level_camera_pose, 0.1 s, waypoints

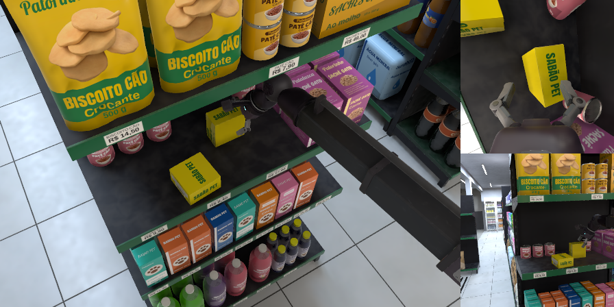R 20 924 773, -54 83 16, -34 -39 86, 70. Camera 2064, 1 81 58, 100 -1 0
R505731443446583516466461586070

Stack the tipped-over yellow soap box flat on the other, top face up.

R500730448442582499459471586070
